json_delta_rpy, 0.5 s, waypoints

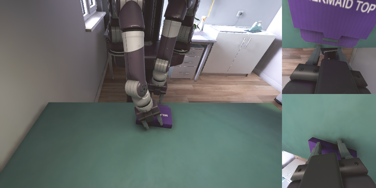R 469 -71 28, 8 39 -92, -1 -92 -39, 54. L 299 -16 14, -3 -1 -100, -32 -95 2, 54. Base. Camera 814 -234 516, -74 19 -64, 20 98 6

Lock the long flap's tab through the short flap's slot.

{"right": {"position": {"x": -1.5, "y": 0.0, "z": -4.5}, "rotation": {"roll": -0.6, "pitch": 0.1, "yaw": -0.1}, "grip": 0.57}, "left": {"position": {"x": 6.9, "y": -2.0, "z": -3.3}, "rotation": {"roll": -0.3, "pitch": 0.0, "yaw": -2.6}}}
